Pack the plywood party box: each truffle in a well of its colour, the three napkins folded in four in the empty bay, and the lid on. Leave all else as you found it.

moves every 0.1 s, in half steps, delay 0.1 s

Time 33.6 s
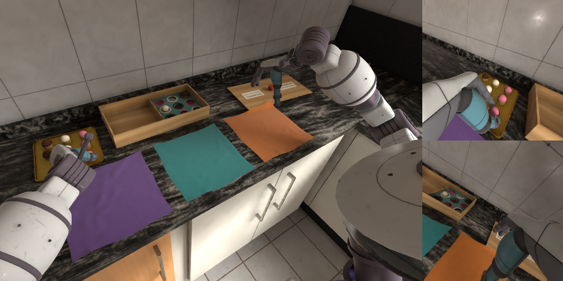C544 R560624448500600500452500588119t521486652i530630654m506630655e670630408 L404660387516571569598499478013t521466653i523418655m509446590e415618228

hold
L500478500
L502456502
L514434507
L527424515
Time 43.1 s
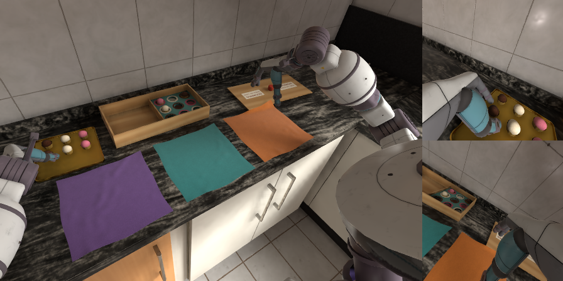C544 R560624448500600500452500588119t521486652i530630654m506630655e670630408 L370660385516570569598500478026t521474653i522410655m509446592e415618229

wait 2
Lt500497500i500503500
Lt500494500i500506500
hold
Lt500495500i501506500
Lt500496500i501506500
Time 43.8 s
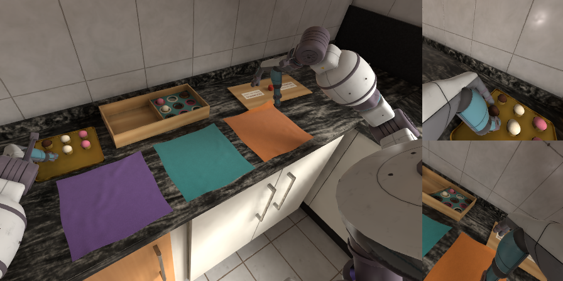C544 R560624448500600500452500588119t521486652i530630654m506630655e670630408 L370660385516571569598500478018t521469653i522415655m509446592e415618229

Lt500496500i501506500
Lt500499500i500503500
Lt500499499i500502499m500500499
Lm500500498
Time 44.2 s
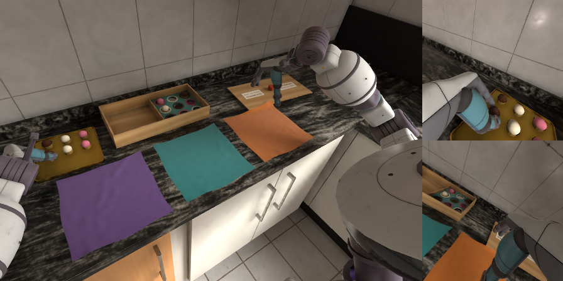C544 R560624448500600500452500588119t521486652i530630654m506630655e670630408 L370660385516571569598500478014t521467654i523419656m509446592e415618229

hold
Lm500500498
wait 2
L500480500
L502458502
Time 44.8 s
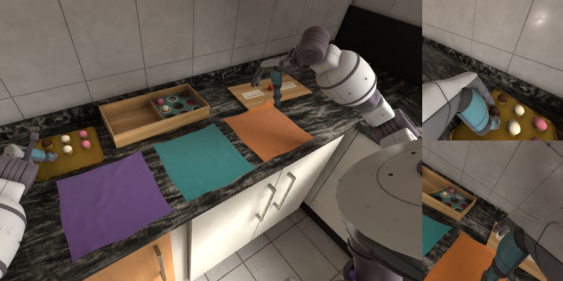C544 R560624448500600500452500588119t521486652i530630654m506630655e670630408 L370660385516571569598500478015t521468653i523419655m509446590e415618229

L514434507e499478504
L527424513
L542428524498504500500
L551446533498510500500
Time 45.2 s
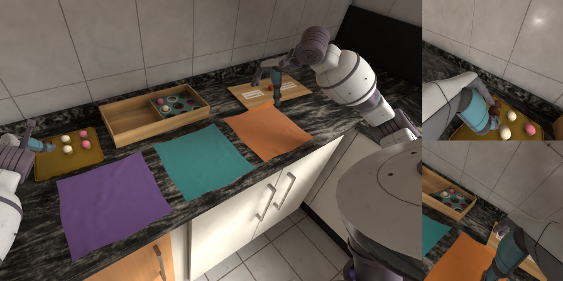C544 R560623448500600500452500588119t521486652i530630654m506630655e670630408 L373647387516570569598500478015t521468653i523419655m509446590e415615230

L556470538500520500500
L557490540500528500500
L555498542500534500500e497496527
L557500542502534500500e497494527
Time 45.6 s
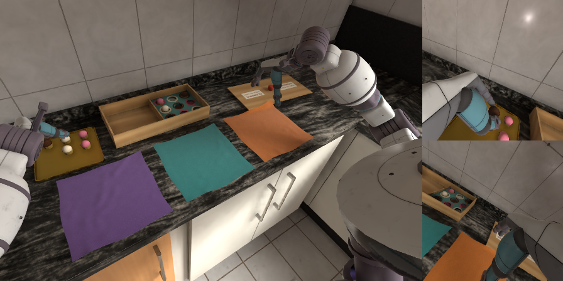C544 R560624448500600500452500588119t521486652i530630654m506630655e670630408 L385640394524571566594500466015t521468653i523419655m509446590e414614234

L557500540502534500500
L557500542500534500500
L556500544500534498500
L558502544500534498500
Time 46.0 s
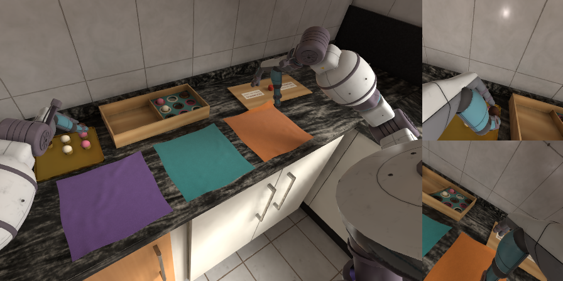C544 R560623448500600500452500588119t521486652i530630654m506630655e670630408 L398640403540571558582500443015t521468653i523419655m509446590e413614241

L557500542502534500500
L559498541502534500500e500504553
L560500543500534500500
L558498544500532500500
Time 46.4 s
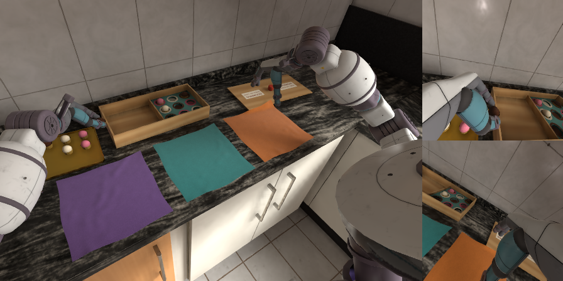C544 R560624448500600500452500588119t521486652i530630654m506630655e670630408 L412640411554571546565500424015t521468653i523419655m509446590e413615252

L558502544500532500500
L558500544500534500500
L560500545500534500500e513512575
L560500545500534498500e517510574
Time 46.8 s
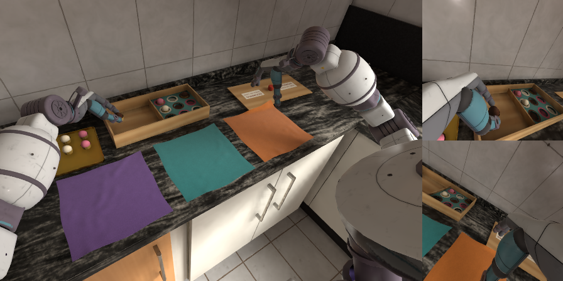C544 R560624448500600500452500588119t521486652i530630654m506630655e670630408 L425640420563571531545500411015t521468653i523419655m509446590e415618266

L560500543500534498500e520512578
L560502543500532500500e522512581
L560500545500532500500e527508586
L562498545500534500500e534508587
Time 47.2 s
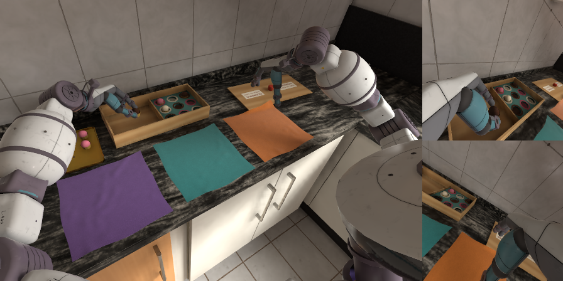C544 R560624448500600500452500588119t521486652i530630654m506630655e670630408 L438640429569571515521500402015t521468653i523419655m509446590e419621283

L562500545500534500500e539506592
L562500545500532500500e543502591
L562504543500530500500e546500587
L563514538500526500500e544502579
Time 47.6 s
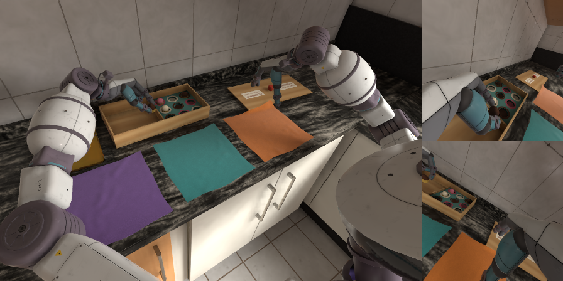C544 R560624448500600500452500588119t521486652i530630654m506630655e670630408 L451640437571570497496500400015t521468653i523419655m509446590e427622302

L559528529500516500500e530510549
L549536519
L535534509
L525524505
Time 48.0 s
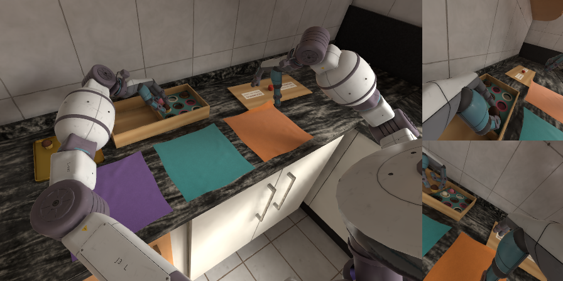C544 R560624448500600500452500588119t521486652i530630654m506630655e670630408 L464645444570570488483500401015t521468653i523419655m509446590e434624313

L515514503
hold
hold
hold
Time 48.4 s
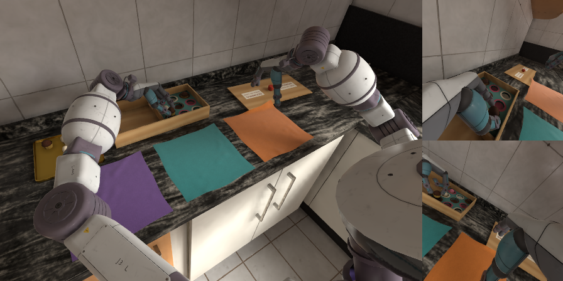C544 R560624448500600500452500588119t521486652i530630654m506630655e670630408 L467648444570570488484500401015t521468653i523419655m509446590e434626313

L500508500
L500516502
L502522502
L502520502
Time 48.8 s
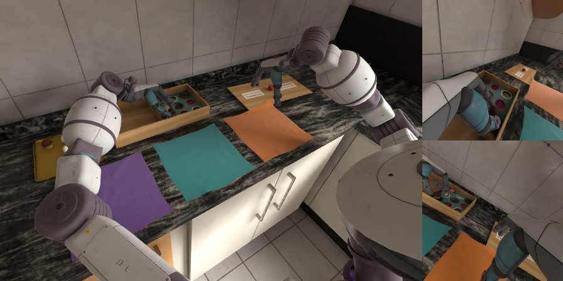C544 R560624448500600500452500588119t521486652i530630654m506630655e670630408 L467651445570570488484500401015t521468653i523419655m509446590e434627314

L502520500
L502518500
L500512500
L500504502
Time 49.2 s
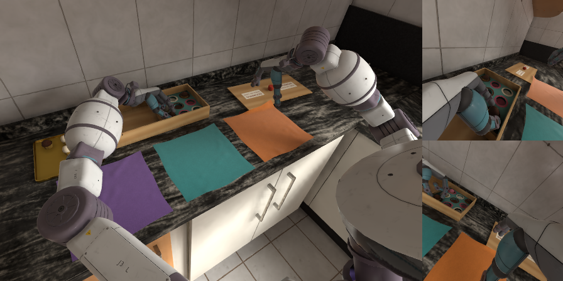C544 R560624448500600500452500588119t521486652i530630654m506630655e670630408 L468655445570570489484500401015t521468653i523419655m509446590e434629313

hold
hold
L500502500t501499500
Li500501500
Lt500501500i500499500
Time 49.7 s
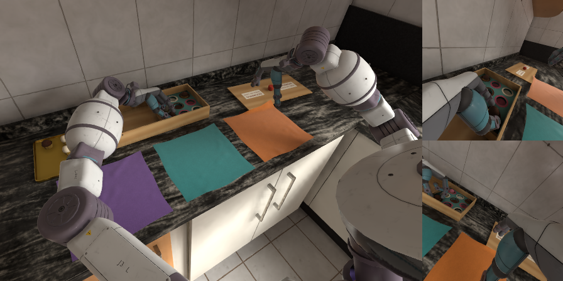C544 R560624448500600500452500588119t521486652i530630654m506630655e670630408 L468655445570571489484500401015t521468653i523419655m509446590e434630313

hold
Lt500501500i500499500
Lt500502500i500498500
hold
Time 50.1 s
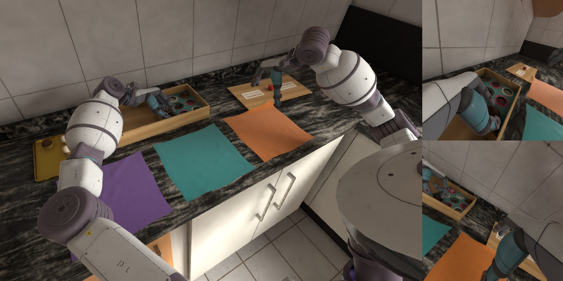C544 R560624448500600500452500588119t521486652i530630654m506630655e670630408 L468655445570571489484500401017t521469653i523418655m509446590e434630313

Lt500501500
hold
Lt500499500
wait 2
L496482501
L490460500e499474504
L471440498i500498500m500500501e498464502
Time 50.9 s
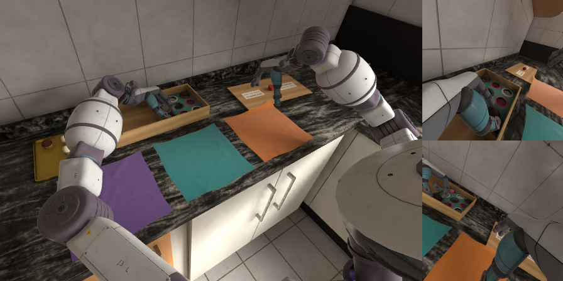C544 R560624448500600500452500588119t521486652i530630654m506630655e670630408 L467652445570570489484500401017t521469653i523417655m509446590e435629314

L453434489i499498500m500500502e496462501
L445446480500492500500t500501500i499498500e483472477
L444468473500482500500m500500502e468484451
L444486466500474500500e458494431
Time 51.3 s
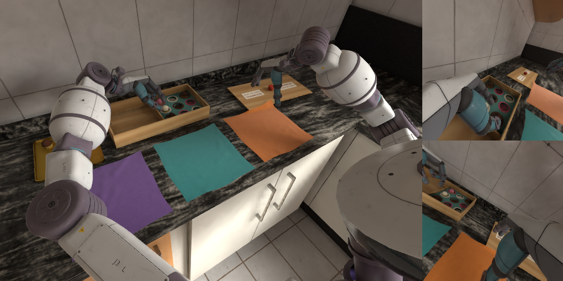C544 R560624448500600500452500588119t521486652i530630654m506630655e670630408 L458641442570571492488500401019t521469653i522415655m509446591e433622312

L447496462500470500500e455500417
L451500461500468500500e458500411
L451500461500466500500e462496412
L451500461500466500500e467492415
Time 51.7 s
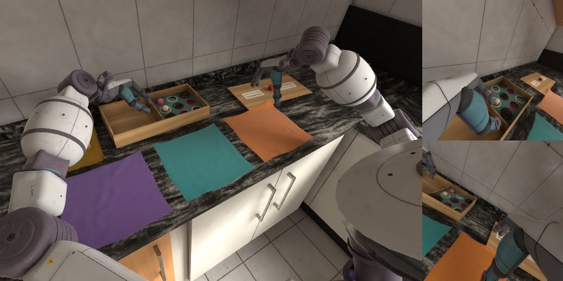C544 R560623448500600500452500588119t521486652i530630654m506630655e670630408 L446639435570571507511500401019t521470653i522414655m509446592e424621296

L451502461500468500500e472490420
L452502463502468500500e476488421
L452502463502466500500
L452500463500466500500
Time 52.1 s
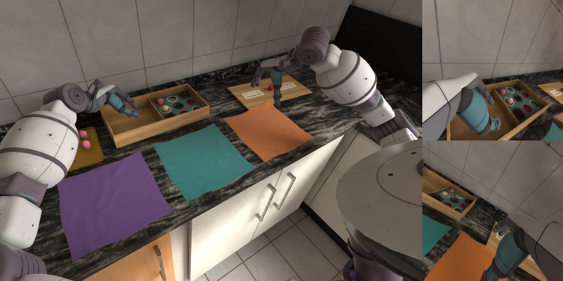C544 R560624448500600500452500588119t521486652i530630654m506630655e670630408 L436640428566570525535500406019t521470653i522414655m509446592e417619278

L454500462500468500500
L454500462500468500500
L454500462500466500500
L452498463500466500500e493476446
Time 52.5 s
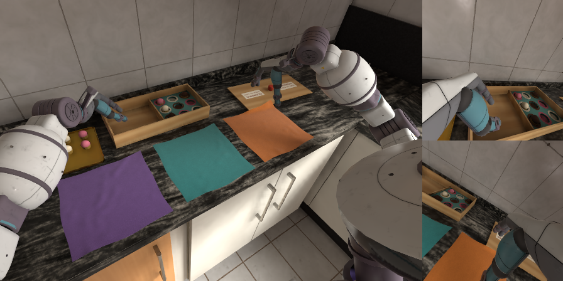C544 R560624448500600500452500588119t521486652i530630654m506630655e670630408 L425640420559570540557500418019t521470653i522414655m509446592e414616263

L454500462498468500500
L454502462498468500500
L454500464500466500500
L454502464500466500500
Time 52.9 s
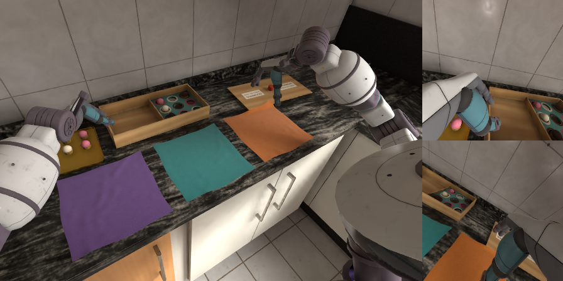C544 R560623448500600500452500588119t521486652i530630654m506630655e670630409 L414640413547571553575500434019t521470653i522414655m509446592e413612252

L454500464500468500500
L454500464500468500500e500496471
L454502464498466500500e501492475
L456500464498466500500
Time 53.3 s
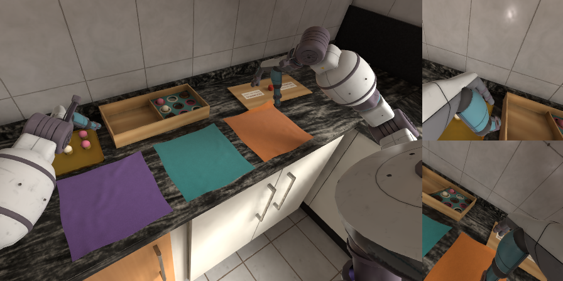C544 R560624448500600500452500588119t521486652i530630654m506630655e670631409 L404640405533570563589499454019t521470653i522414655m509446592e413612244

L454502464500468500500
L453514467500472500500
L451524467498478500500
L453534469498488500500
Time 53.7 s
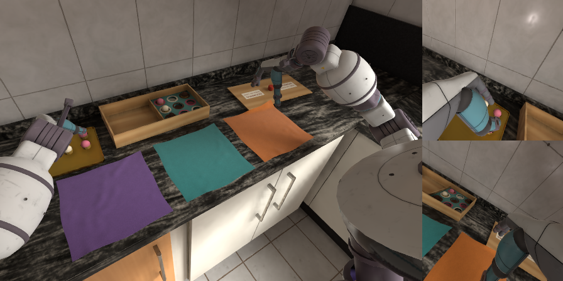C544 R560624448500600500452500588119t521486652i530630654m506630655e670630408 L393642398518570569597499475019t521470653i522414655m509446592e414612239

L456540474
L465536480
L475526485
L488514492
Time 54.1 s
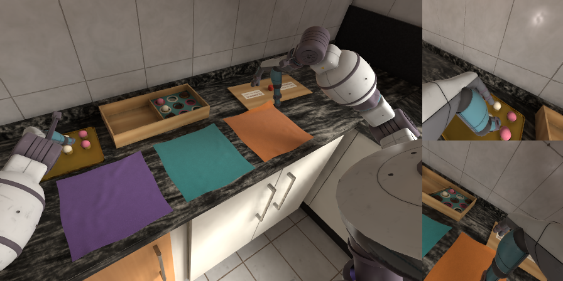C544 R560624448500600500452500588119t521486652i530630654m506630655e670630408 L384649393516571569598499478019t521470653i522414655m509446592e414615234

hold
hold
hold
hold
L500512500t500503500i500496500e500496500
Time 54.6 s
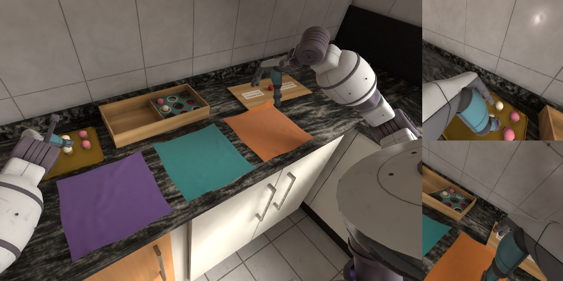C544 R560624448500600500452500588119t521486652i530630654m506630655e670630408 L384650392516571569598499478019t521470653i522414655m509446592e414615233

L500526500t500504500i499495500e500500500
L500530500e500504500
L500532500
L500530500
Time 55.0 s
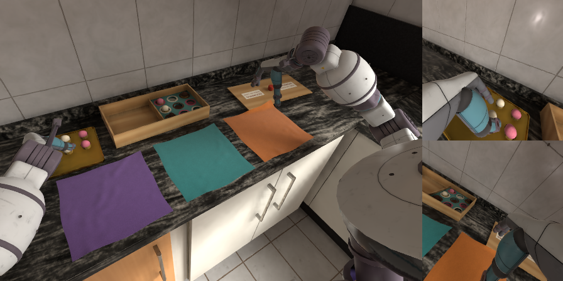C544 R560624448500600500452500588119t521486652i530630654m506630655e670630408 L384655392516571569598499478025t521473653i522410655m509446592e414615234

L500528500
L500518500
hold
hold
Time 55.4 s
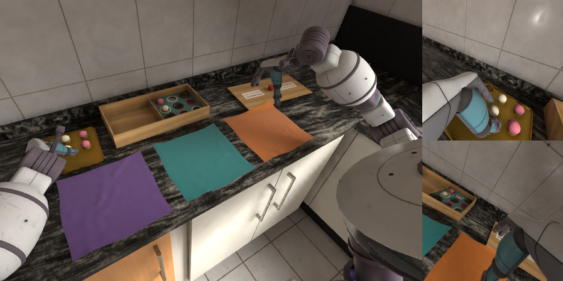C544 R560624448500600500452500588119t521486652i530630654m506630655e670630408 L384660392516571569598499478025t521474653i522410655m509446592e414617234

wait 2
Lt500498500i500503500
Lt500495500i501506500
hold
Lt500496500i501506500
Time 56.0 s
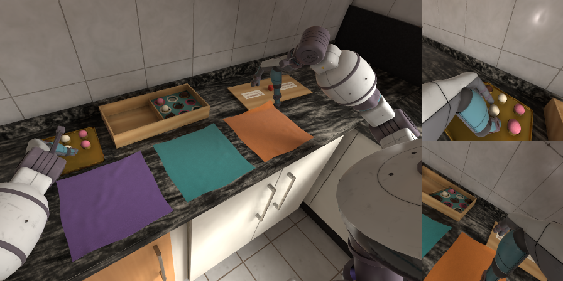C544 R560624448500600500452500588119t521486652i530630654m506630655e670630408 L384660392516571569598499478021t521471653i522413655m509446592e414617234

Lt500497500i500506500
Lt500497500i500506500
Lt500497500i501506500
Lt500499500i500502499
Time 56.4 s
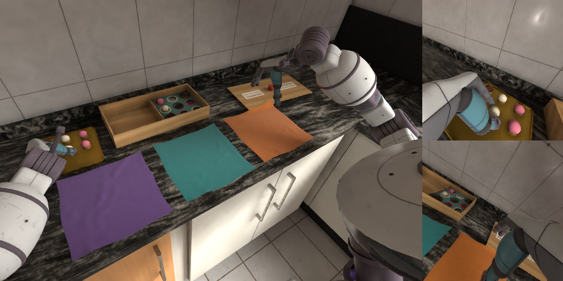C544 R560624448500600500452500588119t521486652i530630654m506630655e670630408 L384660392516571569598499478015t521468653i523419655m509446592e414617234

Lm500500499
Lm500500498
Li500501500
Lm500500498
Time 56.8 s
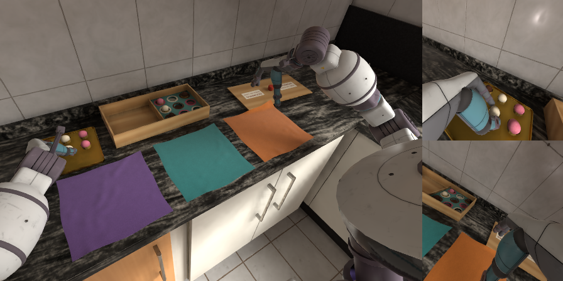C544 R560624448500600500452500588119t521486652i530630654m506630655e670630408 L384660392516571569598499478015t521468653i523420655m509446591e414617234

hold
L500496500t500498500i500503500
L500480500
L502458502
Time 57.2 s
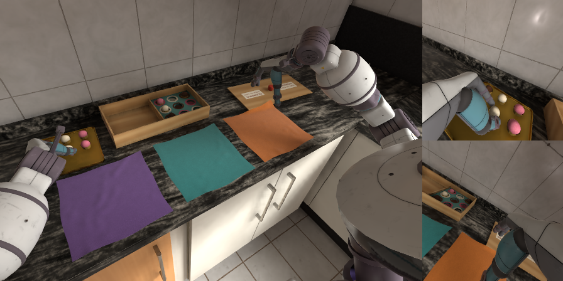C544 R560624448500600500452500588119t521486652i530630654m506630655e670630408 L384659392516571569598499478015t521468653i523420655m509446590e414617234

L514434507
L529422515e498478513
L546428526500504500500e498476519
L556446536500510500500e497482527
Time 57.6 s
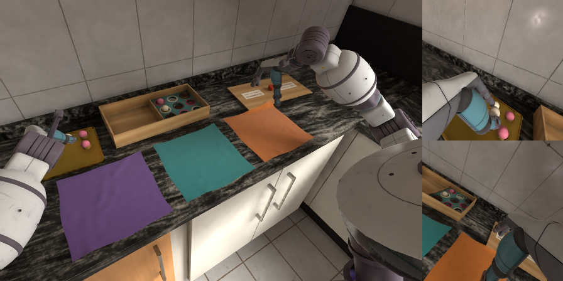C544 R560623448500600500452500588119t521486652i530630654m506630655e670630408 L388645394516571569598499478015t521468654i523420655m509446590e414614235

L562474543500522500500e498494529
L565490548500530500500e498494531
L565500548500534500500
L565500548500536500500
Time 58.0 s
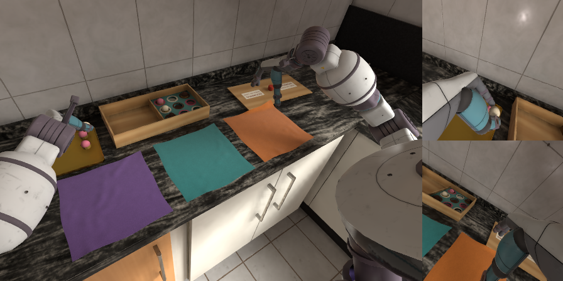C544 R560624448500600500452500588119t521486652i530630654m506630655e670630409 L402640403527571565592500462015t521468654i523420655m509446590e414612241

L565500550500536500500
L567500550502534500500e500500543
L565500550502534500500e502494549
L567500550500536500500
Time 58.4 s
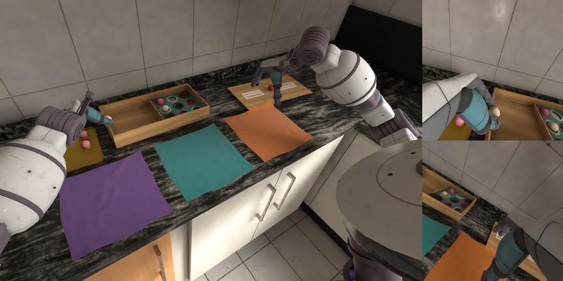C544 R560623448500600500452500588119t521486652i530630654m506630655e670630408 L417640414543571556580500439015t521468654i523420655m509446590e413612250

L565502550500534498500
L565500550500534498500
L567500550500534500500
L569500551502534500500e511512567
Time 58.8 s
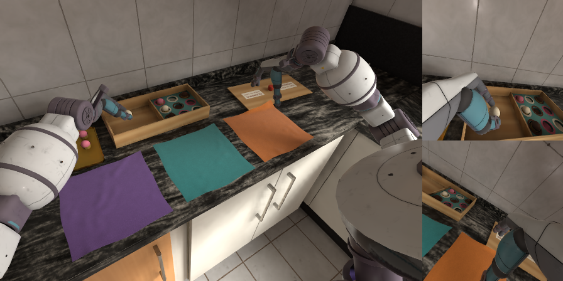C544 R560624448500600500452500588119t521486652i530630654m506630655e670630408 L432640424556571543561499421015t521468654i523420655m509446590e414612262

L567500552502534500500e514512573
L567500552500534500500e518516580
L567500552500534500500e522522581
L569500551500534500500e527520586
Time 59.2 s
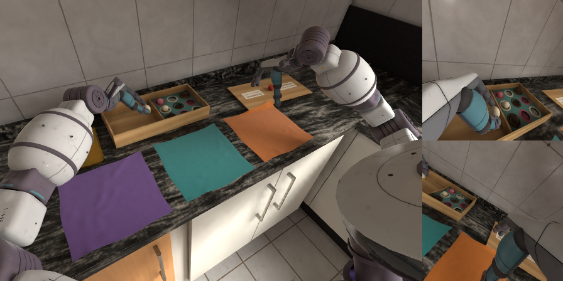C544 R560624448500600500452500588119t521486652i530630654m506630655e670630408 L447640434565571527539500408015t521468654i523420655m509446590e417615278

L569500551502534500500e532518589
L569500551502534500500e538520590
L569502551500534500500e545514595
L569500551500534500500e552510596
